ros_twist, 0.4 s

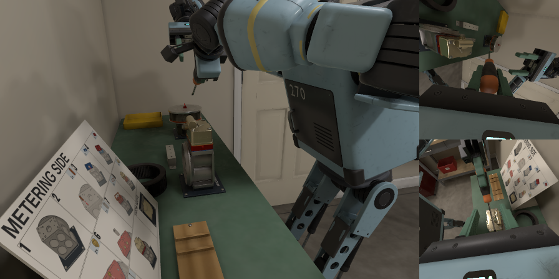R 442 -58 1238, 2 76 -64, 100 -2 1, 47. L 438 51 1203, 0 -86 -50, -2 -50 86, 29. Base. Camera 556 735 1276, -19 -92 -35, -98 21 -3

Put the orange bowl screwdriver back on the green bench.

right_twist: {linear: {x: 0.000, y: 0.031, z: -0.023}, angular: {x: 0.00, y: 0.00, z: 0.02}}
right_gripper: {position: 0.047}
left_twist: {linear: {x: -0.001, y: 0.009, z: -0.002}, angular: {x: -0.08, y: 0.01, z: 0.03}}
left_gripper: {position: 0.011}
cmd_vel: {linear: {x: 0.000, y: 0.000}, angular: {z: 0.000}}
